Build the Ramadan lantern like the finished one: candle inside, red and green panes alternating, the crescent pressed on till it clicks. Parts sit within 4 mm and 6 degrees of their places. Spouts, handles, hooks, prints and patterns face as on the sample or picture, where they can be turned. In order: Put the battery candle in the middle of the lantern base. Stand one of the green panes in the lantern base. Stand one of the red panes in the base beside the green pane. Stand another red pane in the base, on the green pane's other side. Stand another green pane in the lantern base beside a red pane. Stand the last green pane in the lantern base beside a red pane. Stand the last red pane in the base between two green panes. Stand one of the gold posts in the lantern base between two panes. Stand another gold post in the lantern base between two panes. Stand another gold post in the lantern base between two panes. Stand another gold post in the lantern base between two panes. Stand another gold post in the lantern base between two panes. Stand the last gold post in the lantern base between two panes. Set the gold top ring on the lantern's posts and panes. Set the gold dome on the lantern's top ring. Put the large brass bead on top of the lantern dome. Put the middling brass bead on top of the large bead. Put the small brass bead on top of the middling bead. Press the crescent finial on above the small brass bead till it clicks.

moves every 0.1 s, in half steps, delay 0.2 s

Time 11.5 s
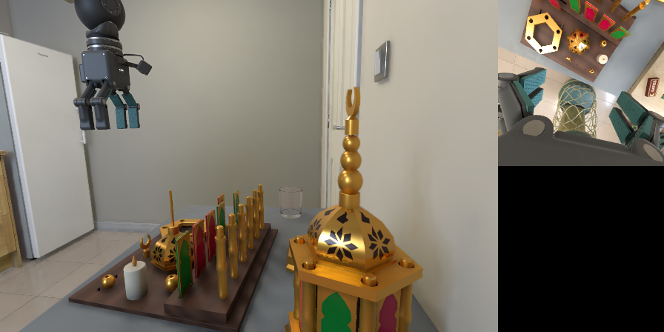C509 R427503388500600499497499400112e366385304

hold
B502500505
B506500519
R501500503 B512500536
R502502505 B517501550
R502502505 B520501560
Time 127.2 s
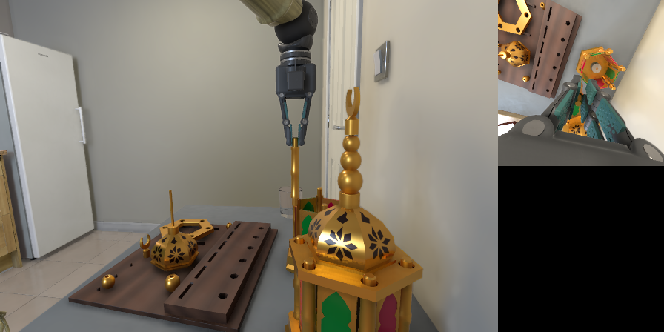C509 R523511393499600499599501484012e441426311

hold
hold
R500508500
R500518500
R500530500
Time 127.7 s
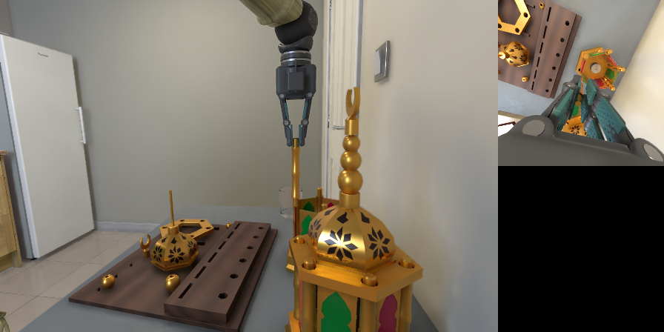C509 R523511393499600499599500484012e441426311

R498544499
R498558499
R500568500e515528499
R499572502e517530500
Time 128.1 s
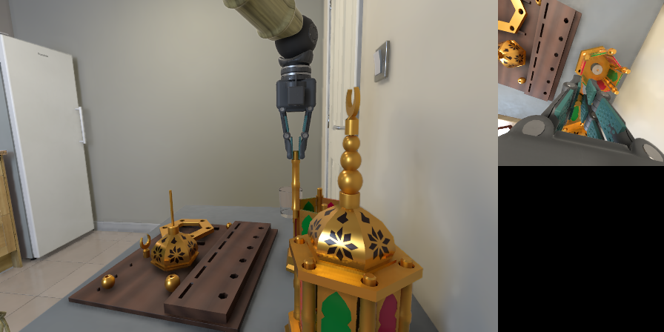C509 R523521393499600499599501484012e443429312

R500568500e516528503
R497556501e511522504
R497542501e509518503
R500530500e508512503
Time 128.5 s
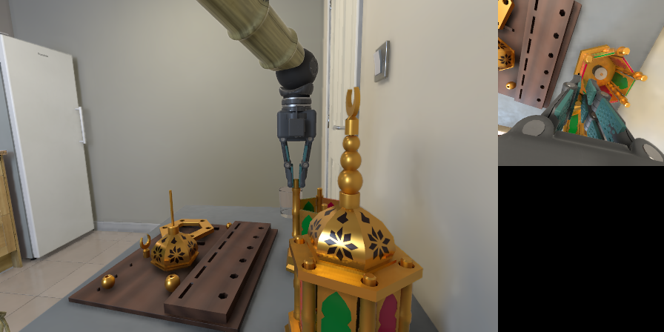C509 R523536393499600499599501484012e446436312

R500526500e506510502
R500524500e506510502
R500522500e504510501
R500512500e502506501
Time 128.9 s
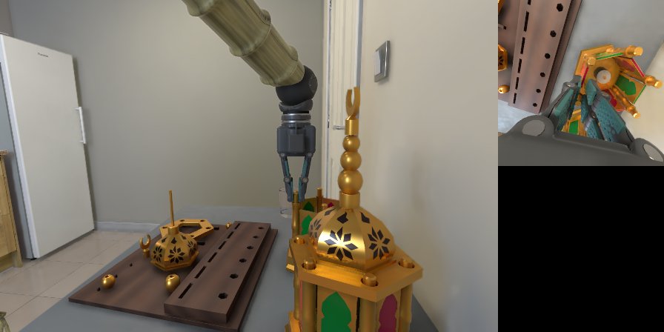C509 R523543393499600499599501484012e448438313

Re500502500
hold
R497500501
R497500501500500500510
R500500500500500500507
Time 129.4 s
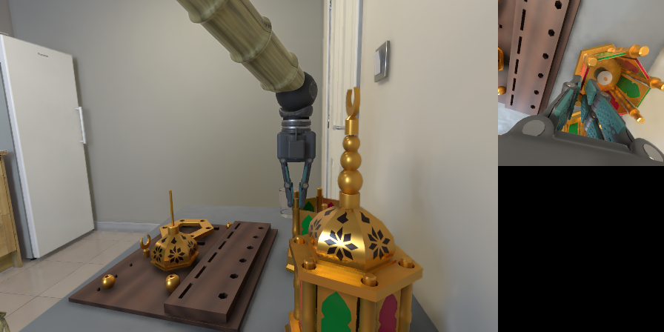C509 R523544393500600499599500484012e448439313

R500500500
hold
hold
hold
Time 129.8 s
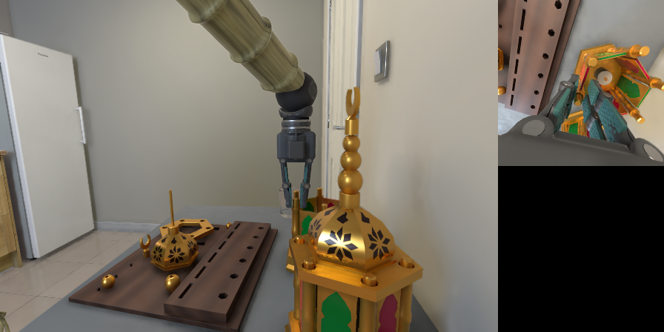C509 R523544393499600499599500484019e448439313

hold
hold
hold
hold
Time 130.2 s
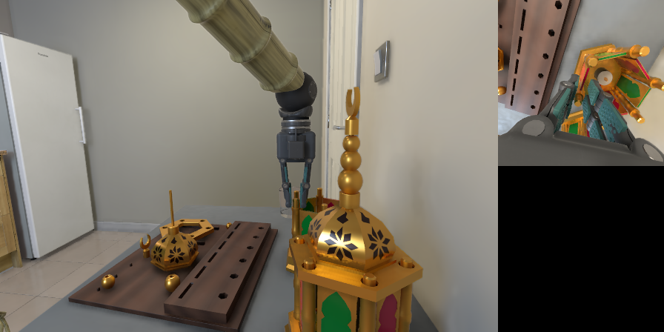C509 R523544393499600499599500484019e448439313

hold
R500480500500500500503
R497460503
R475450517
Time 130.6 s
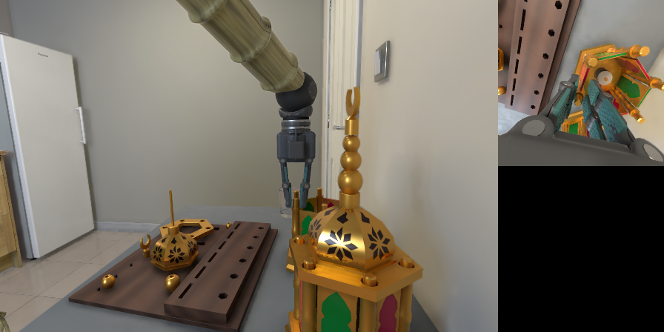C509 R523543393499600499599501484021e448438313

R450458533
R430484548500498500500e483470511
R421512555500496500538e490480518
R421532555500496500500e493486527
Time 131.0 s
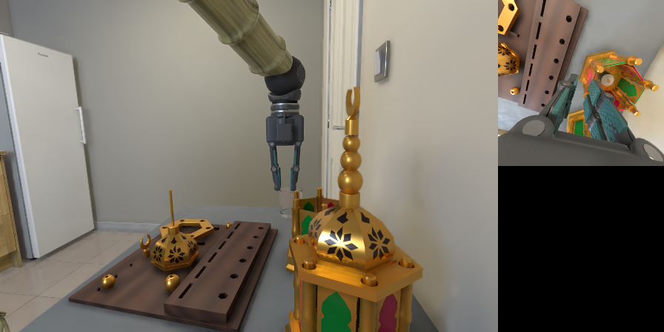C509 R514535400500600500599500485022e444431314

R421536557500496500500e493488533
R419538556e496492537
R419540554499498502500
R422544553
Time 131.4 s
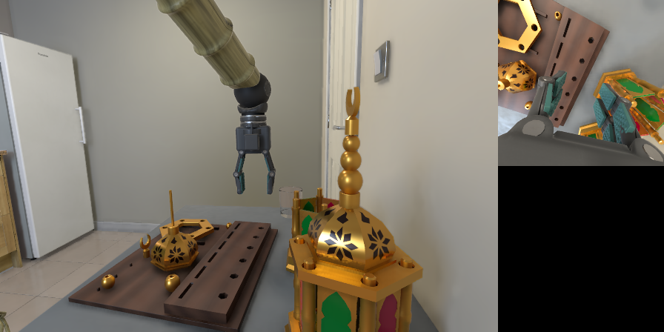C509 R496543412500600499599499487060e442428321

R424546554502496501500
R425546552e497504545
R425550550500496500500e497508550
R430556548
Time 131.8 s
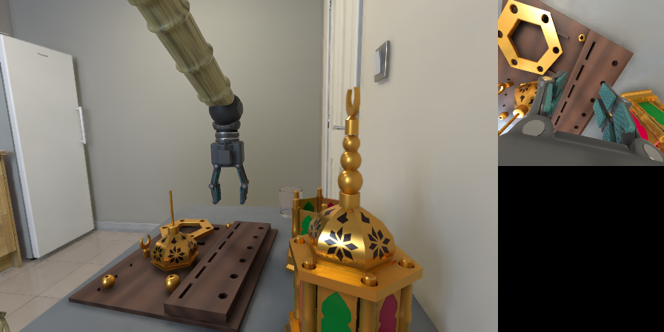C509 R479553424500600499599500489060e441428332

R436558543
R450556533
R464552524502498501500
R480542514
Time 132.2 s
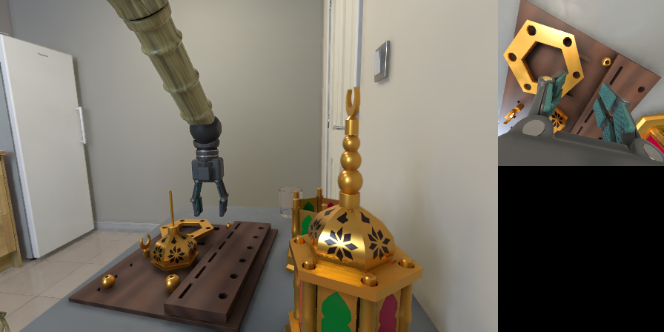C509 R466565433500600499600500491060e440430345

R492530506e509520510
R497514501e508514501
R500504500e502504501
R500498500500500500500
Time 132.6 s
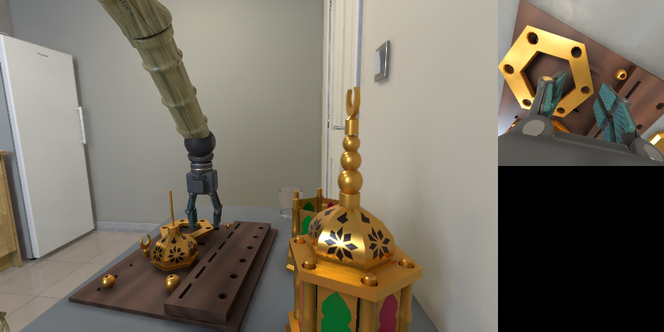C509 R463572435500600499600500492060e441434349

hold
R500500500
hold
hold
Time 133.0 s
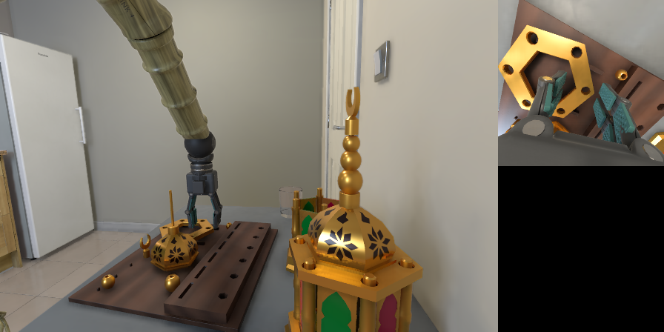C509 R463572435500600499600500492060e441434349

R501500498
hold
hold
hold
R499506502
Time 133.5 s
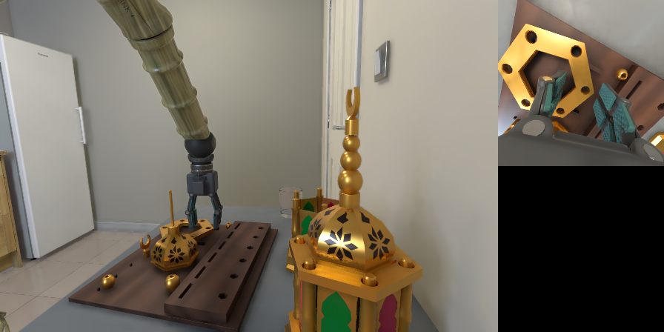C509 R463573434500600499600500492060e441434348

R499514502
R500522500
R500522500
R498514499
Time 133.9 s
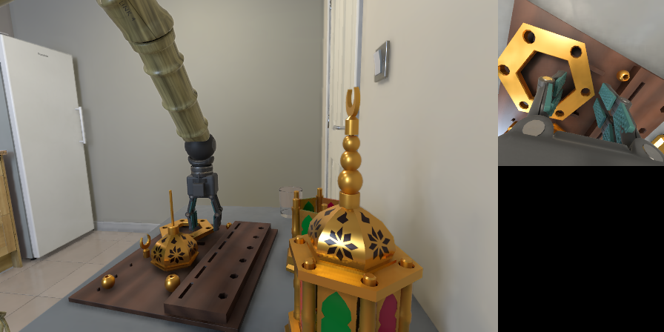C509 R463575435500600499600500492060e442435350

hold
R500500500
R500500500500500500479
R500500500
hold
